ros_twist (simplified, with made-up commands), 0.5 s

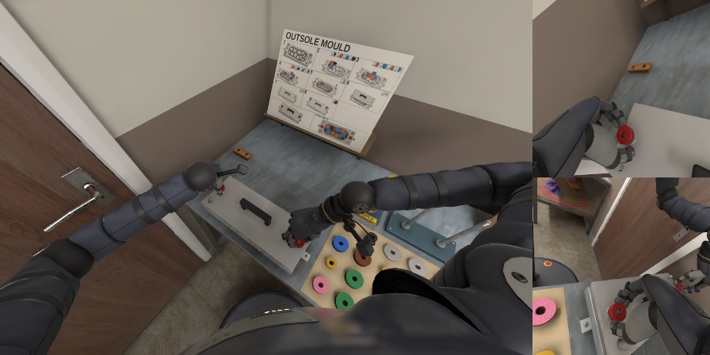R 281 -161 85, 0 1 -100, 10 99 1, 26, tips 14 26 124, 24 67 125, 6 67 125, -10 42 56, -22 42 51. L 535 49 87, 1 0 -100, -100 0 -1, 39, tips 15 -20 125, 24 -73 125, 6 -74 125, -10 -40 66, -21 -39 59. Base. Head -14 52. Camera 123 -19 631, 60 -15 -79, -25 -97 0

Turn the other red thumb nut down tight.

right_twist: {linear: {x: 0.000, y: 0.000, z: 0.000}, angular: {x: 0.00, y: 0.00, z: 0.00}}
right_gripper: {position: 0.012}
right_thumb: {thumb_x: 0.000, thumb_y: 0.000, thumb_z: 0.000}
right_index: {index_x: 0.000, index_y: 0.000, index_z: 0.000}
right_middle: {middle_x: 0.000, middle_y: 0.000, middle_z: 0.000}
right_ring: {ring_x: 0.000, ring_y: 0.000, ring_z: 0.000}
right_little: {little_x: 0.000, little_y: 0.000, little_z: 0.000}
left_twist: {linear: {x: -0.001, y: -0.001, z: -0.001}, angular: {x: -0.01, y: 0.01, z: 0.01}}
left_gripper: {position: 0.039}
left_thumb: {thumb_x: 0.000, thumb_y: 0.000, thumb_z: 0.000}
left_index: {index_x: 0.000, index_y: 0.000, index_z: 0.000}
left_middle: {middle_x: 0.000, middle_y: 0.000, middle_z: 0.000}
left_ring: {ring_x: 0.000, ring_y: 0.000, ring_z: 0.000}
left_little: {little_x: 0.000, little_y: 0.000, little_z: 0.000}
cmd_vel: {linear: {x: 0.000, y: 0.000}, angular: {z: 0.000}}
head: {pan: 0.00, tilt: 0.00}
